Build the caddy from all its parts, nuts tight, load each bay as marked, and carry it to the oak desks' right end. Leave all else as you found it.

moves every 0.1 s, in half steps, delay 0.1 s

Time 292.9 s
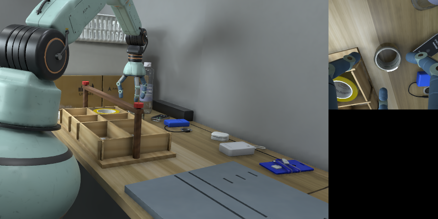C511 R476552581499600500598501478092t500446647i546527646m453527646e455449507

R516532497
R508518499
hold
hold
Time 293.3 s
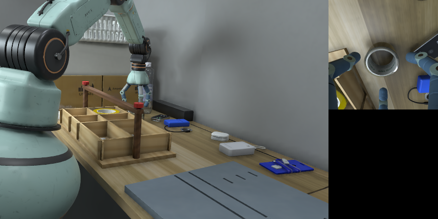C511 R479558580500600500598500478092t500446647i546527646m453527646e457451508

hold
R500510500
R498520498
R496526499
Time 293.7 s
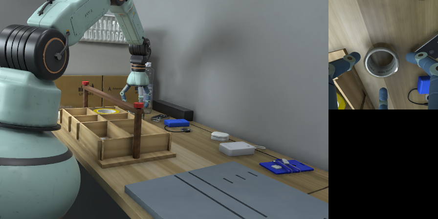C511 R479560580500600500597500478092t500446647i546527646m453527646e457452509

R496528501
R498528500
R498522500
R498514500
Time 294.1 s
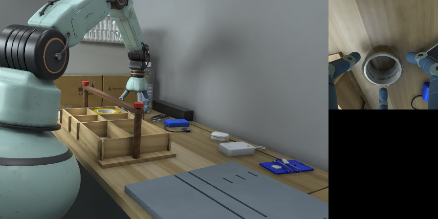C511 R478565580500600500598500478092t500446647i546527646m453527646e457454510

hold
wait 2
Rt500513500i489494500m511494500
hold
hold
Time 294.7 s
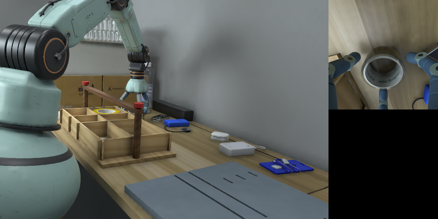C511 R478566580500600500598500478081t500452647i542524646m458525646e457455510

Rm504497500
Rt500505499i494496500m507496500
Rt500508499i491495500m510494500
Rt500510499i489494500m512492499
Rt500511499i486493499m514491498
Rt500512499i484492498m516490497
Rt500513498i483491496m517489496
R500502498500500502500
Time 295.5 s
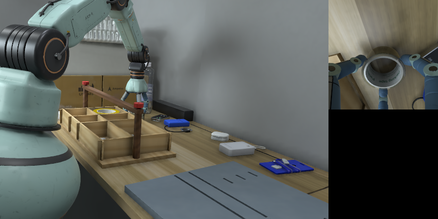C511 R478566580500600500598500478071t500457647i538522648m462522648e457455510

hold
hold
R500484500
R500466500
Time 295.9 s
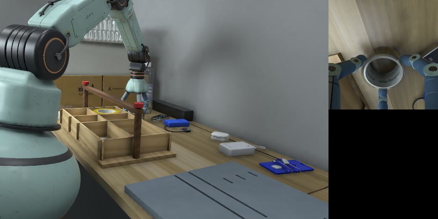C511 R478565580499600500598500478070t500457647i537522648m462521647e457454510

R499456496
R500450488
R500446474498502500500
R498440460496502501500
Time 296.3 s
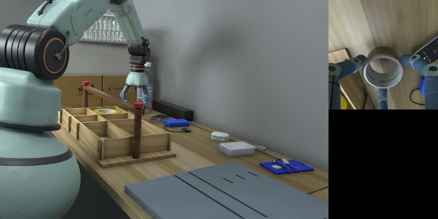C511 R478556578499600500597501478070t500457647i537522648m462521648e456447505

R497432442494504503500
R497426430494504503500
R495424422494504503500
R495434418494504503500
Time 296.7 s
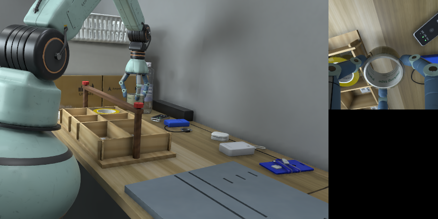C511 R478541565498600497597501475070t500457647i537522648m462521648e454433493

R495460408494504503500
R495488397494504503500
R494504402492504503500
R496510415492504503500
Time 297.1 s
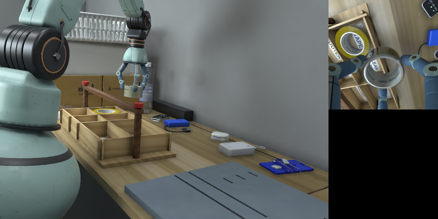C511 R477534545496600494596502472070t500457647i537522648m462521647e452422479

R495512434492504503500
R497508454
R498504476496502501500
hold
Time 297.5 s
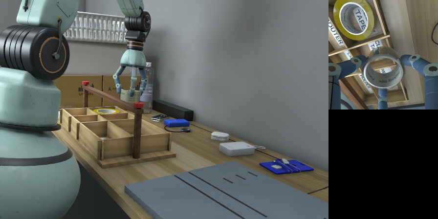C511 R476536531494599490595503470070t500457647i537522648m462521647e451420475

hold
hold
R494512499498490500500
R485524496494482499500
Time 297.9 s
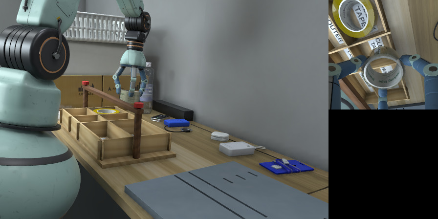C511 R475537531494599489596502472070t500457647i537522648m462521648e451420475

R479528493494484499500
R474528490496490501500
R473528486
R475528486
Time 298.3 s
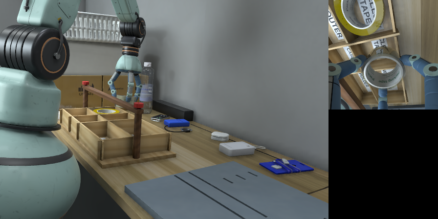C511 R471542529495599485598502480070t500457647i537522648m462521647e451421478

R482528489
R489528494
R493530495
R493530495
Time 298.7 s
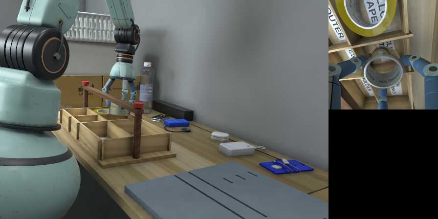C511 R467548527495599485598502480070t500457647i537522648m462521648e451423480

R493526497
R496522499
R498520498
R498518498
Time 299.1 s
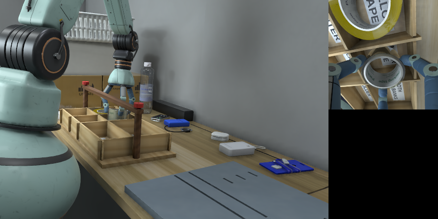C511 R466554527495599485598502480070t500457647i537522648m462521648e452425483

R498510498
hold
hold
hold
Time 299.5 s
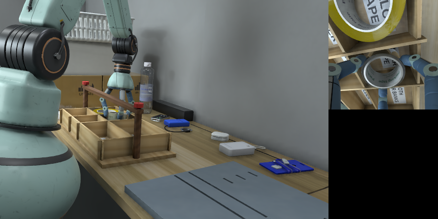C511 R466556526495599485598502480071t500457647i537522648m462521648e452425484

Rt500501500i499499500m502500500
Rt500499500i500500501m500500501
R500500500t500498500i502501500m498501500
Rt500496500i503502500m497501500
Rt500495500i504502499m496502499
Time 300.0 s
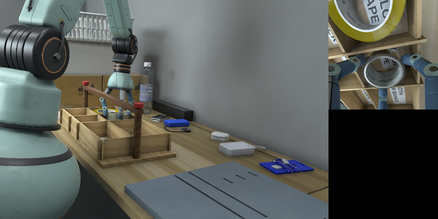C511 R466556526495599485598502480076t500455648i540523648m460523648e452425484

Rt500496499i503501499m496503499
Rt500499499i501500499m497503498
hold
hold
Rm498502500
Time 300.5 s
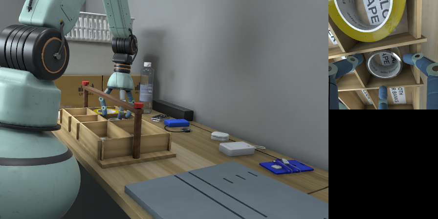C511 R466556526495599485598502480081t500452647i542524647m458524646e452425484

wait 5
R500502498m498502501
hold
hold
hold
R504486501
R507472503502500500500
R509462503m501499500
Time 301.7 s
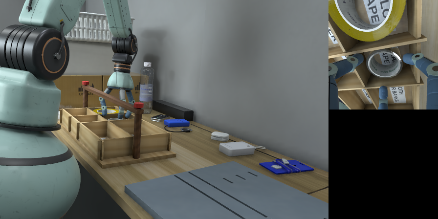C511 R466554526495599485598502480082t500452647i542524647m456526647e451424482

R509460505m502498500
R513458508
R520458513m502499500
R531456519
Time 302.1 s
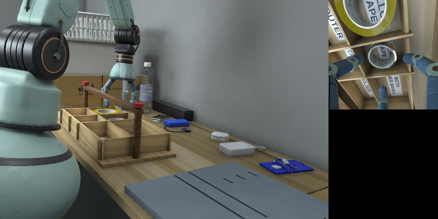C511 R469545528496599486598502480081t500452647i542524647m457524647e450421478

R540456524
R538464522
R527474516
R513486508
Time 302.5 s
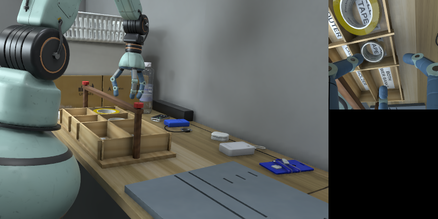C511 R477537532495599486598502480080t500452647i542524647m458524647e452421477

hold
R500500500
hold
R502500500500498500500t500494500i505503500m495503500
R510498496500488500500t500482500i515509500m484509500
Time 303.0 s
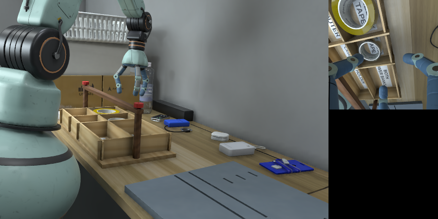C511 R478535533496599486598502480080t500452647i542524647m458524647e452421477

R521496491502478500500
R536494484502464502500
R549494478503452504500m496502499
R564492471503442504500
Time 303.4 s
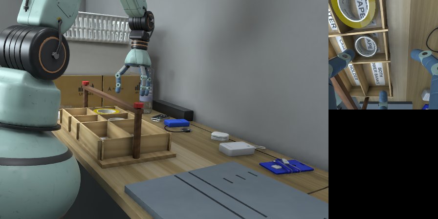C511 R484534531497599486600503501114t500435647i556532647m443533647e453421476

R577492465503438504500
R591494461505436503500
R597498458505436503500
R600498455502440502500
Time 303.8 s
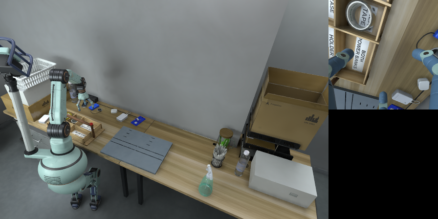C536 R336789643506599491550505586115t500434647i557533647m443533646e327676577

R608500516501444503500
R608504516501448503500
R608512518501450503500
R601532518501446503500
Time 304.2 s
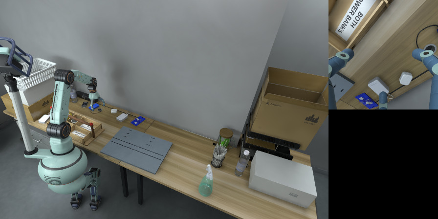C536 R362790647505600494507505600116t500434647i557533647m443533646e335680581

R596550515503438503500
R593558516503434503500
R591562516503434503500
R591562516501436503500
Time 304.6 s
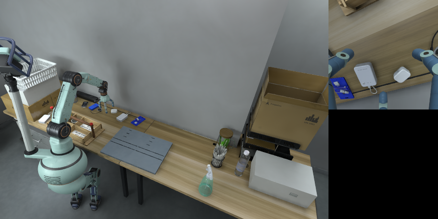C536 R380800650504600497467504594116t500434647i557533647m443533646e346689589

R591560516503436503500
R581554515503442503500
R571548513501450503500
R554536510501460503500
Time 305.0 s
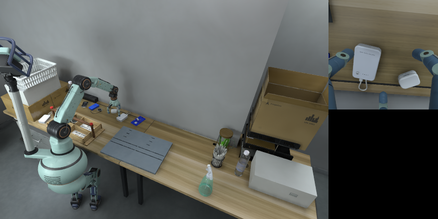C536 R400813654501600499426501567116t500434647i557533647m443533646e358701595

R538526508502470501500
R521514502
R506504501500496500500
hold
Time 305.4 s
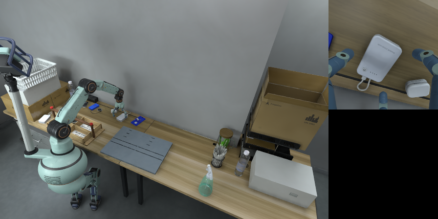C536 R406817655500600500418500557116t500434647i557533647m443533646e362706597

hold
R499510502
R499520502
R499528502502498501500
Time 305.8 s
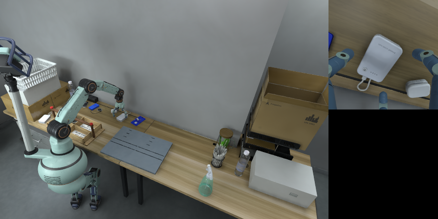C536 R406818655500600500418500557116t500434647i557533647m443533646e362707597

R499528502
R501526503
R501522503
R500514500
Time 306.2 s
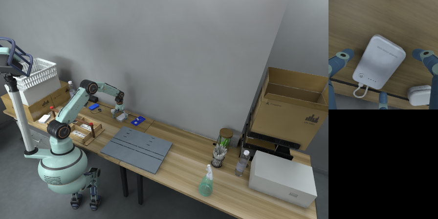C536 R406824655499600501417499556116t500434647i557533647m443533646e363710599

hold
R500500500
hold
Rt500513500i492495500m509495500
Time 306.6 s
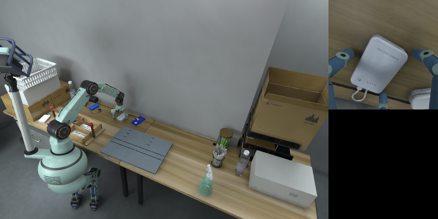C536 R406825655499600501417499556115t500434647i556533647m443533646e364710599

Rt500517500i485492500m516491500
Ri486492500m515491500
Ri491495500
Rt500509498i493495499m507496500
